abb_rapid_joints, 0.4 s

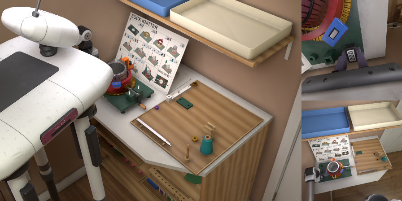R joints -90 95 89 101 85 90 93, 634 320 83, -1 0 -100, -97 25 0, 25. Torso joints 571. Base. Camera -428 -785 1179, 62 42 -66, 55 -84 -2
MoveAbsJ [-89.9,95.2,89.1,101.5,84.6,90.1,92.9], vmax, fine, tool0;
g_MoveTo 25.4;
Set_torso [571.1];
Set_base [0.0,0.0,0.0];

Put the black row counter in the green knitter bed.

MoveAbsJ [-90.4,94.0,90.2,101.5,86.0,88.6,93.5], vmax, fine, tool0;
g_MoveTo 0.0;
